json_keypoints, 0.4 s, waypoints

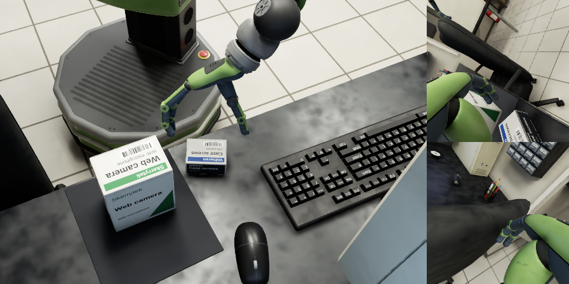R 721 13 249, 0 0 -100, 100 0 0, 118, tips 15 -28 141, 23 110 144, 6 110 144. L 491 561 86, 35 18 -92, -48 88 -1, 118, tips 15 29 140, 23 -112 143, 6 -112 143. Camera 974 815 820, -51 -26 -82, -48 88 2
{"right": {"points": [720.9, 13.3, 368.6, 651.8, 13.2, 248.7, 789.9, 13.1, 248.6], "thumb": [15.1, -27.7, 140.8], "index": [23.2, 110.2, 143.8], "middle": [6.2, 110.4, 143.8]}, "left": {"points": [448.0, 538.8, 196.2, 457.7, 621.5, 85.6, 523.4, 500.1, 86.7], "thumb": [15.4, 28.9, 140.0], "index": [23.2, -111.6, 142.7], "middle": [5.7, -111.8, 142.8]}}

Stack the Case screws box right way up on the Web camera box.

{"right": {"points": [720.8, 13.3, 368.6, 651.7, 13.2, 248.6, 789.8, 13.1, 248.6]}, "left": {"points": [456.1, 547.1, 180.7, 460.6, 627.1, 67.7, 523.8, 504.3, 67.7], "thumb": [15.7, 28.7, 140.0], "middle": [5.7, -111.8, 142.9]}}
